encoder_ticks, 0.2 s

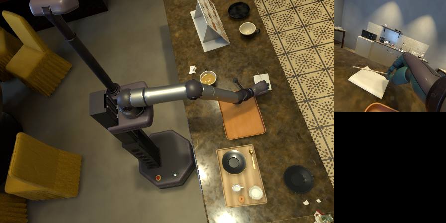R joints 6 87 12 52 -37 -33 32, 843 86 58, 52 37 -77, 82 1 57, 0, tips 15 38 124, 17 51 125, 6 45 65, -10 42 57, -22 41 52. Torso joints 973. Base. Camera 440 -691 1532, -14 44 -89, 97 -13 -21
2119,3038,2182,2639,1625,1669,2411,0,15,38,124,17,51,125,6,45,65,-10,42,57,-22,41,52,973,0,0,2048

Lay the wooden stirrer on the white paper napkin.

2116,3071,2181,2605,1617,1668,2417,0,17,46,123,18,43,123,6,45,65,-10,42,58,-21,41,53,973,0,0,2048
